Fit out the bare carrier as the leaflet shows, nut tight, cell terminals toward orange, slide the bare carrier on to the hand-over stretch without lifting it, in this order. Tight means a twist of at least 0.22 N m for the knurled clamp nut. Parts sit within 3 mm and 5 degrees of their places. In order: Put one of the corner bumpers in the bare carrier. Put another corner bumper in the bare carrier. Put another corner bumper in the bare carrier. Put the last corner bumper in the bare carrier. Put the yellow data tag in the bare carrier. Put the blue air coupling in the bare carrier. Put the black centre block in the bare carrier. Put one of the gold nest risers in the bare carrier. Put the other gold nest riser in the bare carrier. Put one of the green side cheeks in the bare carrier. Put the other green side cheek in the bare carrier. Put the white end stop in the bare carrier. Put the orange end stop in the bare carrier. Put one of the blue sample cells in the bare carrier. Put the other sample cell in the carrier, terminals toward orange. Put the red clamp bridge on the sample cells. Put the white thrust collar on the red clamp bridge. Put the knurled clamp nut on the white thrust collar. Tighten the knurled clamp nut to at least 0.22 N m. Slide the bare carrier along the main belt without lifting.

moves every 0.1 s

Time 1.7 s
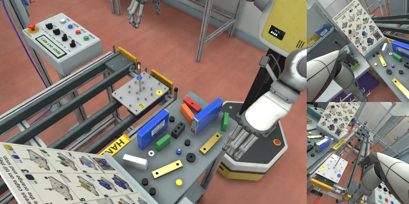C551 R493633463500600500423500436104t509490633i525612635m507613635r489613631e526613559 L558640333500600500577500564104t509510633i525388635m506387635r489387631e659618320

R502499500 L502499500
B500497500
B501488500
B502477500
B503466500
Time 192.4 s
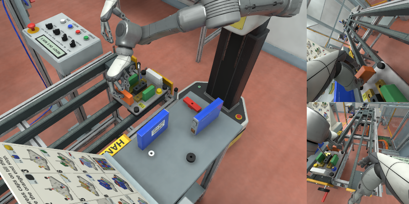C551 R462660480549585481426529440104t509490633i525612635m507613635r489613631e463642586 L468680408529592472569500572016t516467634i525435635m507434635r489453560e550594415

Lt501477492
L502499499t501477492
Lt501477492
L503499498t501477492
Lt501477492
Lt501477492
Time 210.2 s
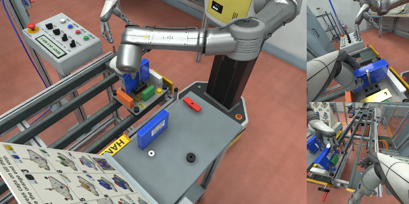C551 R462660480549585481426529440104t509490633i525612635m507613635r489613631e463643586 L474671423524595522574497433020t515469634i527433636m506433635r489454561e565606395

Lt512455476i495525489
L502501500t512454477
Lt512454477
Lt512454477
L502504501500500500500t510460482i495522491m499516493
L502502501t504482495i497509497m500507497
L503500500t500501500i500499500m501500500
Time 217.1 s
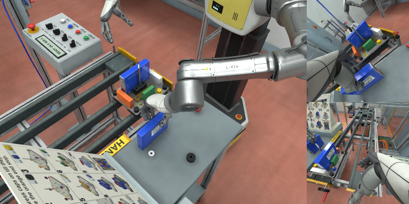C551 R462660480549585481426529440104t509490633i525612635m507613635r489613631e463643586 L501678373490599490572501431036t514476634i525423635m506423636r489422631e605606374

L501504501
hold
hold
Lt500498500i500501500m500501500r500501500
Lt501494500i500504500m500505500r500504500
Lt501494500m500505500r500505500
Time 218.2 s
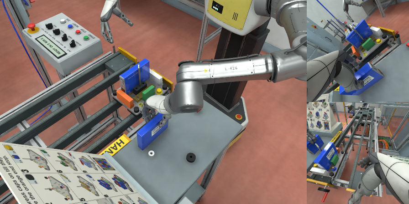C551 R462660480549585481426529440104t509490633i525612635m507613635r489613631e463643586 L501680374490599490572501431025t515473634i525431635m506432636r489432631e605606374

Li500505500r500505500
Lt501485496i499506498m500505498r500502499
Lt504468489i498514494m500511497r500504498
Lt506454479i497522490m500515495r500507498
Lt506456479i497523489r500507498
Lt506456479i496524490m499515494
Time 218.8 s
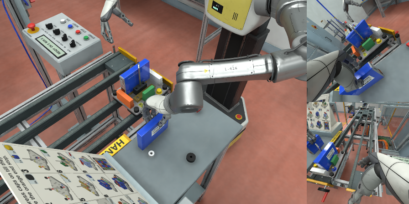C551 R462660480549585481426530440104t509490633i525612635m507613635r489613631e463643586 L501680373489599490572501431020t515470634i527433635m507433635r489433632e605606374

L502496500t505456479r500508497
L502492500t505456479
L501487500499500500500t505456479i497525489m500515493e496492502
L501481501t505456479
L501478502t505456479
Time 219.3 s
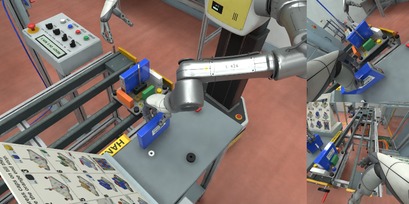C551 R462660480549585481426530440104t509490633i525612635m507613635r489613631e463643586 L501677373490599490572500431020t515470634i529435635m507433635r489433632e605603375

L501475502t506455478i492521490
L501481501t506455478
L501490500t506455478i493522490
Lt506456479i498525489r500506498
Lt506456479
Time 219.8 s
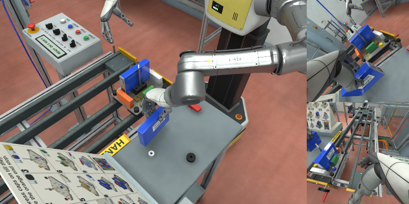C551 R462660480549585481426530440104t509490633i525612635m507613635r489613631e463643586 L501671373490599490572500431020t515470634i523433635m506434635r489434631e606601375

Lt505456479
L502492502500498501500t505456479
L501488502499496501500t505456479
L500485504499492500500t505456479
L499485507499488500500t505456479m500515493
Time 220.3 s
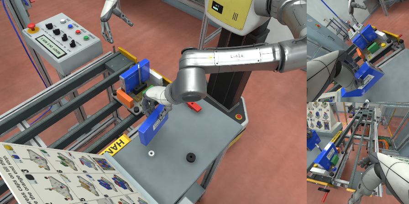C551 R462660480549585481426530440104t509490633i525612635m507613635r489613631e463643586 L500668373491599489576500435020t515469634i521433635m506434635r488435631e607598375

L498484509499485501500t505456479e503478505
L498482510499483501500t504456479e501474507
L498481511499481501500t504456479m499515493e499473508
L498482511499481501500t504456479e497472510
L498482511499481501500t504456479e495472511
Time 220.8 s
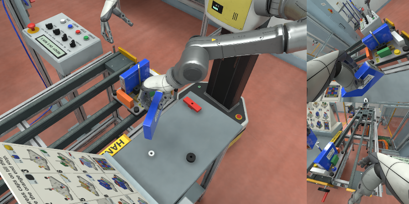C551 R462660480549585481426530440104t509490633i525612635m507613635r489613631e463643586 L499661378494599486593500463020t515470634i521433635m507434635r488435631e609584379

L498482511499481501500t504456479e494475511
L498482510499482501500t504456479e493480510
L498483510499482500500t504456479e492485509
L498486510499481500500t503456479e491492506
L498488510499481501500t503456479m499516492e490495505
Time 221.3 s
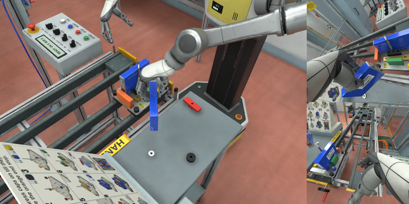C551 R462660480549585481426530440104t509490633i525612635m507613635r489613631e463643586 L497654383500599483600500497020t515470634i521433635m507434635r488435631e607574384

L498491510499481501500t503457479e488496505
L498493510499481500500t503457479e485497505
L497495510499481500500t503456479e482498506
L497496510499481500500t503456479e481497507
L498497510499482500500t502456479e479496509
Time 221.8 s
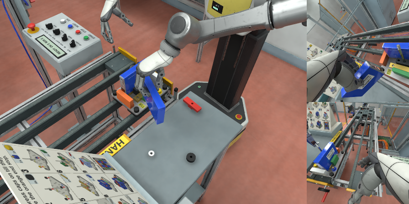C551 R462660480549585481426530440104t509490633i525612635m507613635r489613631e463643586 L495652388505598484595500533020t515470634i521433635m506434635r488435631e601573386

L498496510499482500500t502457479e478496510
L498497509499481500500t502457479e476496511
L498496509499481499500t502457479e475495513
L498496509499482499500t502457479e475495514
L498496510499482499500t502457479e475496515
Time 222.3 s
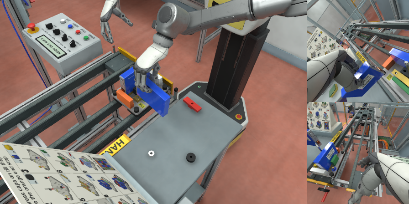C551 R462660480549585481426530440104t509490633i525612635m507613635r489613631e463643586 L494652392511598486578500563020t515470634i521433635m506434635r488435631e590570392

L498496509499481499500t501457479e474497515
L498496509500481499500t501457479e474497516
L498496509500481500500t501457479e474497517
L498497510499482499500t501457479e475499517
L498496509499482499500t501457479e474501518
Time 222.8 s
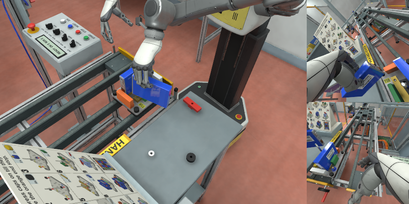C551 R462660480549585481426530440104t509490633i525612635m507613635r489613631e463642586 L492652397516598490551500586020t515470634i521433635m506434635r488435631e579568400

L498496509499481499500t500457480e475502518
L498496509499481499500t500457480e476502518
L498496509500482499500t500457480e476504517
L498496509500482499500t500457480e477505517
L499497508500482499500t500457480e478507516
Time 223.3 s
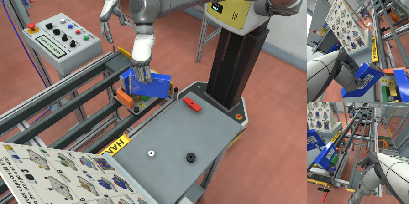C551 R462660480549585481426530440104t509490633i525612635m507613635r489613631e463643586 L490652402519598496518500598020t515470634i521433635m506434635r488435631e568568409

L499497508500481499500t499457480e478508517
L499496508500481499500t499457480e477509517
L498496509500482499500t499457480e479509516
L498496508500482499500t499457480m499517492e480511515
L499496508500482499500t499457480e480511516
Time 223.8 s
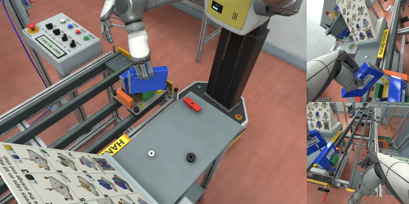C551 R462660480549585481426529440104t509490633i525612635m507613635r489613631e463642586 L489652407520598504483500599020t515470634i521433635m506434635r488435631e559572417

L499496508500481499500t499457480m500516492
L499496508500481499500t498457479
L499497508500482499500t498457479r500504499
L499497508500482499500t498457479e483514516
L499497508500482499500t498457479e482511521
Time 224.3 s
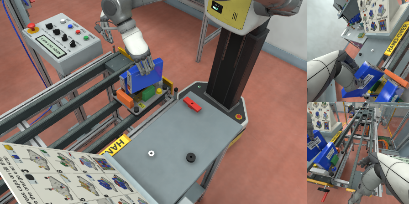C551 R462660480549585481426530440104t509490633i525612635m507613635r489613631e463643586 L487652411519598511450500587020t515470634i521433635m506434635r488435631e551576424

L499496508500483500500t497457479r500505498e484509520
L500496507500484500500t497457479e485512515
L501499506501487500500t497457479e488514510
L501502504501491500500t497457479m500517491e489513509
L501504502500495500500t497457479e490511509
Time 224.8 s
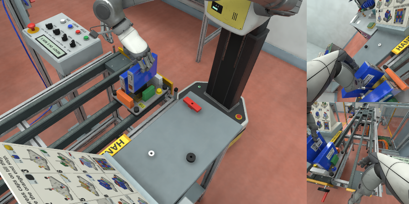C551 R462660480549585481426530440104t509490633i525612635m507613635r489613631e463643586 L486653415515598516429500570020t515470634i521433635m506434635r488435631e546580431

L502505501500498499500t497457479e491510508
L502503501t497457480e493508507
L503499500501500500500t497457480e496506502
Lt497457480e497505501
Lt497457480
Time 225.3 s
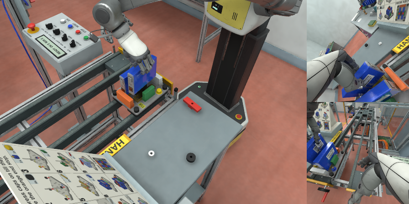C551 R462660480549585481426530440104t509490633i525612635m507613635r489613631e463643586 L486656415516597516427500569020t515470634i521433635m507434635r488435631e545581432

Lt497457480
L503497499502504499500t497457480
L504498497504510498500t497457480
L504501497504509498500t497457480
L503504499t497457480
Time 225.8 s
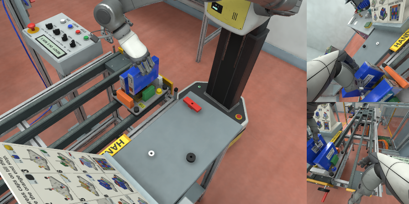C551 R462660480549585481426530440104t509490633i525612635m507613635r489613631e463643586 L486657414519596518434499575020t515470634i521433635m507434635r488435631e546581431

L502503500t496457480
Lt496457480
Lt496457480
Lt496457480
Lt496457480
Lt496457480
Lt497457480
L503497501t497457480
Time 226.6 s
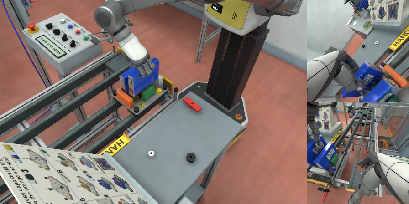C551 R462660480549585481426530440104t509490633i525612635m507613635r489613631e463643586 L486658414519596518435499576020t515470634i521433635m507434635r488435631e545582430

Lt497457480
L503496500t497457480
Lt497457480
Lt497457480
L502496500t497457480
L502495501t497457480
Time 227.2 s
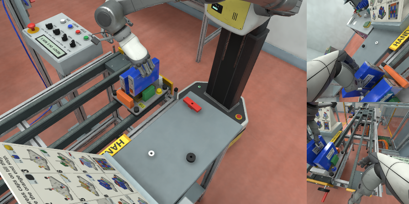C551 R462660480549585481426530440104t509490633i525612635m507613635r489613631e463643586 L487659414519596518435499576020t515470634i521433635m507434635r488435631e545581430

L501496501t497457480
L502498501t497457480
L502501501t497457480
L502502500t497457480
L503502499t497457480
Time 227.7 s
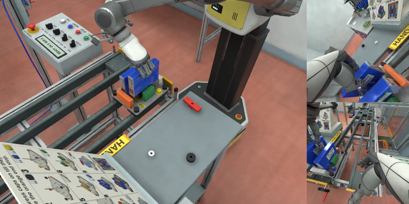C551 R462660480549585481426530440104t509490633i525612635m507613635r489613631e463643586 L486660415520596518435499576020t515470634i521433635m507434635r488435631e545582430

L503502499t497457480
L503502499t497457480
L503502500t497457480
L503502500t497457480
L503502500t497457480
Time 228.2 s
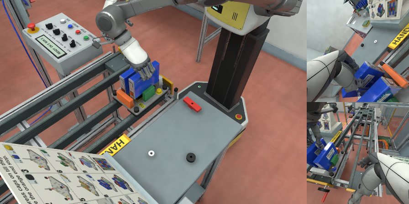C551 R462660480549585481426530440104t509490633i525612635m507613635r489613631e463643586 L487663414520596518435499576020t515470634i521433635m507434635r488435631e545584430

L502502500t497457480
L502502500t497457480
L502502500t497457480
L502502500t497457480e496507504
L502501500t497457480e495507504
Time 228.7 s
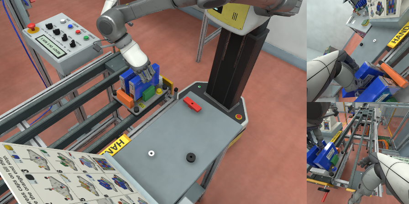C551 R462660480549585481426530440104t509490633i525612635m507613635r489613631e463643586 L487666414520596518435499576020t515470634i521433635m507434635r488435631e544585430

L502501501t497457480e496507503
L502502501t497457480
L502502500t497457480
L502500500t497457480
L502500500t497456480
